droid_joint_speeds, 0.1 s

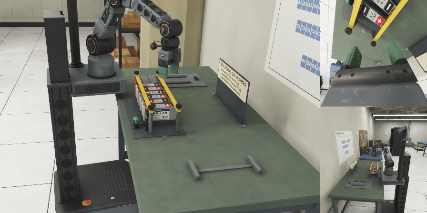R joints 64 29 82 0 70 169, 283 -457 267, 0 1 -100, 80 60 0, 70. Torso joints 579. Base. Camera -170 -1730 739, 28 86 -42, 95 -30 4

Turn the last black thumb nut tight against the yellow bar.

done
